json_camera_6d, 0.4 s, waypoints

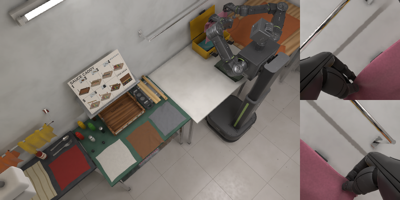R 661 -798 1979, -28 2 96, -58 -80 -16, 1, tips 12 32 105, 14 46 106, 4 46 106, -11 40 103, -23 40 92. L 535 -698 1940, -28 2 96, 57 80 15, 0, tips 13 -28 105, 18 -43 106, 2 -39 106, -10 -38 103, -23 -40 92. Base. Camera 1821, -10 -48 -87
{"right": {"position": [0.661, -0.798, 1.979], "rotation": [-0.765, 0.600, -0.234, -0.580, -0.800, -0.155], "gripper": 0.001, "thumb": [0.012, 0.032, 0.105], "index": [0.014, 0.046, 0.106], "middle": [0.004, 0.046, 0.106], "ring": [-0.011, 0.040, 0.103], "little": [-0.023, 0.040, 0.092]}, "left": {"position": [0.535, -0.698, 1.940], "rotation": [0.769, -0.594, 0.236, 0.574, 0.804, 0.153], "gripper": 0.000, "thumb": [0.013, -0.028, 0.105], "index": [0.018, -0.043, 0.106], "middle": [0.002, -0.039, 0.106], "ring": [-0.010, -0.038, 0.103], "little": [-0.023, -0.040, 0.092]}, "base": [0.000, 0.000, 0.000]}

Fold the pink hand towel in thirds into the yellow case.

{"right": {"position": [0.632, -0.818, 2.011], "rotation": [-0.765, 0.599, -0.235, -0.605, -0.794, -0.055], "gripper": 0.000, "thumb": [0.015, 0.058, 0.094], "index": [0.016, 0.031, 0.100], "middle": [0.004, 0.039, 0.103], "ring": [-0.011, 0.039, 0.102], "little": [-0.023, 0.040, 0.092]}, "left": {"position": [0.504, -0.718, 1.972], "rotation": [0.767, -0.599, 0.231, 0.604, 0.795, 0.054], "gripper": 0.000, "thumb": [0.015, -0.052, 0.096], "index": [0.016, -0.028, 0.099], "middle": [0.004, -0.033, 0.102], "ring": [-0.011, -0.038, 0.102], "little": [-0.023, -0.040, 0.092]}, "base": [0.001, -0.001, 0.000]}
